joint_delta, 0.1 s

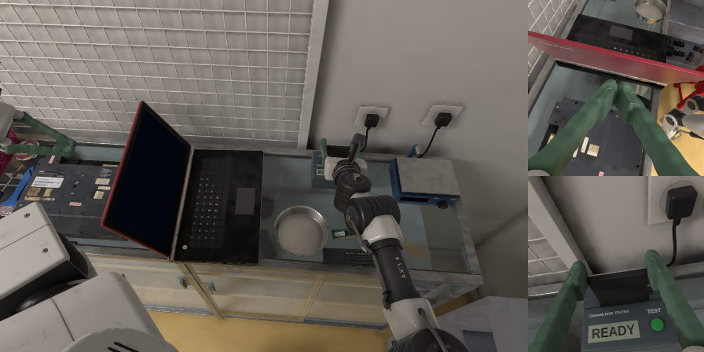R joints 102 -10 -89 53 -21 -20 -92, 767 260 1085, 62 63 -46, 71 -70 -1, 68. L joints 108 145 -67 117 -69 57 -133, 188 595 1243, 63 -47 -62, -61 -80 -1, 0. Torso joints 496. Camera 236 -55 1850, 34 42 -85, 76 -65 -1

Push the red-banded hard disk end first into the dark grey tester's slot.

R488497490490516505492491
